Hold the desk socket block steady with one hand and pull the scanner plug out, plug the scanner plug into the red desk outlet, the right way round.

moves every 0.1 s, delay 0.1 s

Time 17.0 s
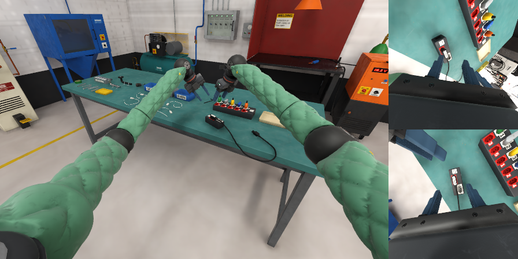C534 R531599474473591533577500563060e590574338 L513603488557582509581442513045e423604379

L500498498
hold
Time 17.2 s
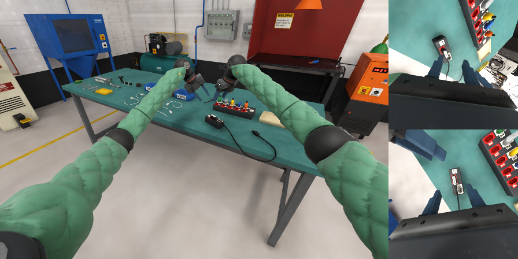C534 R531599474473591533577500563060e590574338 L513603487557582509581442513045e423604379

hold
hold
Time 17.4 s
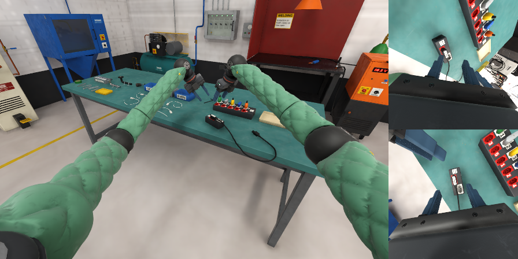C534 R531599474473591533577500563060e590574338 L513603487557582509581442513045e423604379

hold
hold
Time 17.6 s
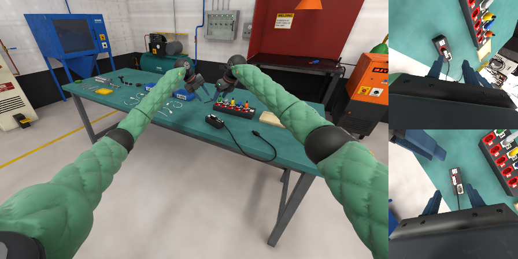C534 R531599474473591533577500563060e590574338 L513603487557582509581442513045e423604379

hold
hold
